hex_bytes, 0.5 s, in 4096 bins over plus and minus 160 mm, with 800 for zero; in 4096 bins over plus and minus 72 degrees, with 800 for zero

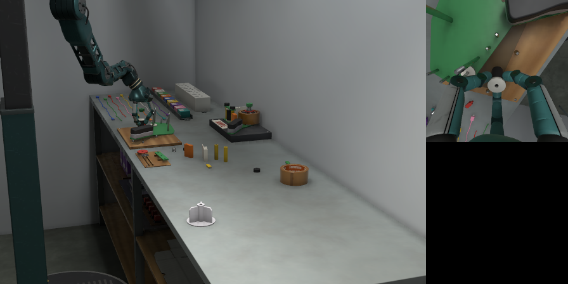R -321 670 2717, 0 100 0, -99 0 -11, 23, tips 0 -20 152, 18 10 152, -16 9 153. Base. Camera 1526, 0 27 96, 100 0 0

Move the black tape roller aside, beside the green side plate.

803808789800800800F418008217ED7D77E57EA82A7EB7E5800800800
